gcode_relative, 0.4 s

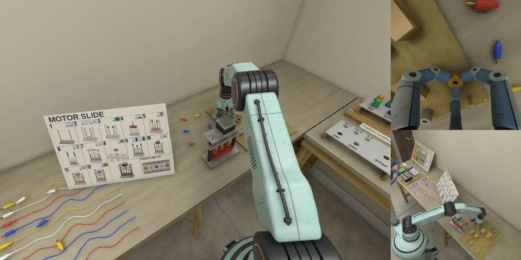R 550 -341 6, -1 0 -100, 87 50 -1, 19, tips 0 -19 131, 15 9 131, -14 8 132. Base. Camera 39 167 696, 56 -37 -74, -55 -84 0

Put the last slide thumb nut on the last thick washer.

G91 G1 X-4.4 Y8.9 Z62.9 A0.0 B0.0 C0.0 S4.8
M100 (index) 1.2 -0.1 0.6
